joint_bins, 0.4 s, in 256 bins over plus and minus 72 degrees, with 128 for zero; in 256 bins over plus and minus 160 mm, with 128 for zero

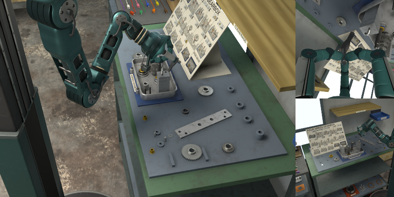R joints -59 4 129 -55 -100 -82, 393 271 1083, 55 40 -73, -62 78 -4, 7, tips 0 -13 136, 9 5 135, -10 6 136. Torso joints 798. Base. Camera 385 -923 1941, -5 75 -66, 100 6 -1

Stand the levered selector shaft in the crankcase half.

118 127 129 132 133 95 0 128 128 128 128 128 128 128 128 128 128 128 128 128
